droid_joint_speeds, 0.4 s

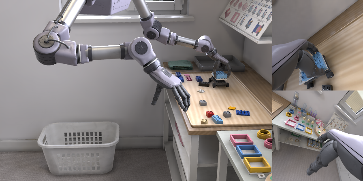R joints -24 51 126 27 -58 32, 397 -406 254, 0 0 -100, 100 0 0, 96, tips 15 -12 123, 26 105 124, 5 106 125, -16 106 122, -40 102 103. L joints 8 29 66 21 -40 15, 493 548 82, 1 0 -100, -93 -37 -1, 57, tips 14 -11 124, 24 -83 125, 5 -83 125, -12 -43 55, -28 -40 51. Torso joints 736. Base. Camera 655 -1571 732, -29 89 -34, 95 31 -1

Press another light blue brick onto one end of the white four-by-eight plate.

[-0.02, 0.02, 0.00, 0.00, 0.02, 0.02, 0.00, 0.000, 0.000, 0.000, 0.000, 0.000, 0.000, 0.000, 0.000, 0.000, 0.000, 0.000, 0.000, 0.000, 0.000, 0.000, 0.00, -0.03, -0.04, -0.04, 0.02, 0.00, 0.56, 0.000, 0.000, 0.000, 0.000, 0.000, 0.000, 0.000, 0.000, 0.000, 0.000, 0.000, 0.000, 0.000, 0.000, 0.000, -0.001, 0.000, 0.000, 0.000]
